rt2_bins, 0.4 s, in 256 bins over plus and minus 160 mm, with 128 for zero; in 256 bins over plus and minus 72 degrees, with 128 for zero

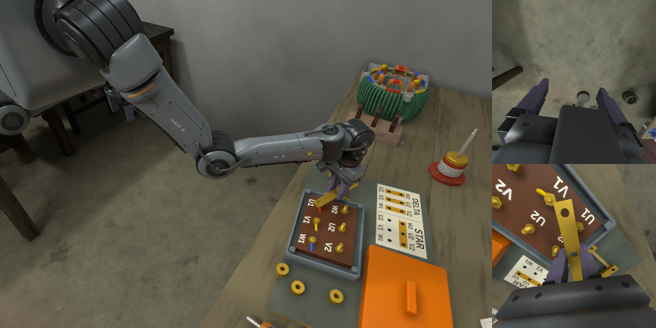R 451 -598 1025, 0 0 -100, 29 96 0, 26. L 292 260 1013, 0 0 -100, 0 -100 0, 94. Base. Camera -219 -743 1665, 61 44 -66, 62 -78 4

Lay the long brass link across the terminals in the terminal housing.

0 66 113 131 128 128 182 255 128 128 128 128 128 128 0 128 128 128
